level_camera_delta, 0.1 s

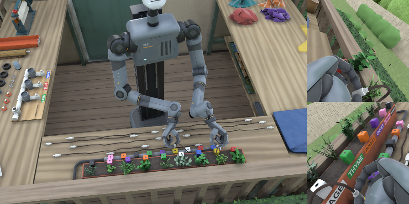R 84 1342 703, 45 52 -72, -89 21 -41, 0, tips 16 35 107, 25 57 109, 6 45 63, -14 43 57. L 305 1269 659, -24 36 -90, -96 -19 18, 0, tips 17 -35 108, 25 -58 109, 6 -45 63, -14 -44 57. Base. Camera 1412, -2 80 61, 100 3 0

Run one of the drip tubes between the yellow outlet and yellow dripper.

R503503490500500500500t503508497i499490493m500500500r500501500 L499504489490495501500t502492496i499509495m500500500r500500500 B500500500
